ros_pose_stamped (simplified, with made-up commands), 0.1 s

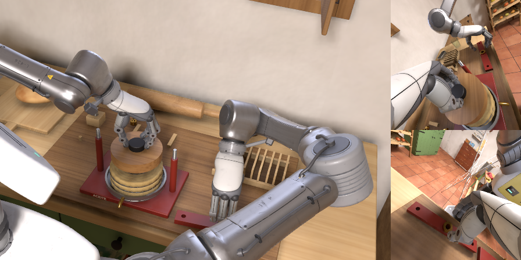R 510 -264 79, 0 0 -100, -99 -13 0, 45, tips 14 20 134, 25 81 135, 7 81 135, -11 82 131. L 566 5 162, 0 0 -100, -49 87 0, 33, tips 15 -27 134, 26 -76 136, 7 -76 135, -11 -70 131. Base. Camera -257 -379 929, 75 21 -62, 33 -94 7
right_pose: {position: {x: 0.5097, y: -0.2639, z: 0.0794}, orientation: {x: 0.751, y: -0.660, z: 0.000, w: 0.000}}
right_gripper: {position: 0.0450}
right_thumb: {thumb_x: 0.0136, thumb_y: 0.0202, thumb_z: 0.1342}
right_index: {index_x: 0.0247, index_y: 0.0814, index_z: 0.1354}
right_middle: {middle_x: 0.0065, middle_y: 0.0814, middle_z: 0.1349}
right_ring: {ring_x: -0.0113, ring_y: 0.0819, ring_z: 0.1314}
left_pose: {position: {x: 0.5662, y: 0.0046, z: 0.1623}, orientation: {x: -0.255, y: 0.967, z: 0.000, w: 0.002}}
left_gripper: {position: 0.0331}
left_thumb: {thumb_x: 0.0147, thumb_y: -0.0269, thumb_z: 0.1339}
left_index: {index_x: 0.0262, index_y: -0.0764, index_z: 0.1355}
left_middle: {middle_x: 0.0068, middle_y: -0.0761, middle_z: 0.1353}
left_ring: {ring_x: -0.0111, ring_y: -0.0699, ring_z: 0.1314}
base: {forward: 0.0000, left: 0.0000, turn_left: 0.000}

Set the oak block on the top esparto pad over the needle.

right_pose: {position: {x: 0.5095, y: -0.2639, z: 0.0775}, orientation: {x: 0.751, y: -0.660, z: -0.001, w: 0.000}}
right_thumb: {thumb_x: 0.0133, thumb_y: 0.0201, thumb_z: 0.1342}
right_index: {index_x: 0.0246, index_y: 0.0814, index_z: 0.1353}
right_middle: {middle_x: 0.0063, middle_y: 0.0813, middle_z: 0.1349}
right_ring: {ring_x: -0.0113, ring_y: 0.0816, ring_z: 0.1313}
left_pose: {position: {x: 0.5669, y: 0.0054, z: 0.1625}, orientation: {x: -0.255, y: 0.967, z: 0.000, w: 0.002}}
left_gripper: {position: 0.0180}
left_thumb: {thumb_x: 0.0157, thumb_y: -0.0579, thumb_z: 0.1229}
left_index: {index_x: 0.0231, index_y: -0.0559, index_z: 0.1295}
left_middle: {middle_x: 0.0058, middle_y: -0.0646, middle_z: 0.1313}
left_ring: {ring_x: -0.0111, ring_y: -0.0704, ring_z: 0.1314}
base: {forward: 0.0001, left: 0.0001, turn_left: 0.000}
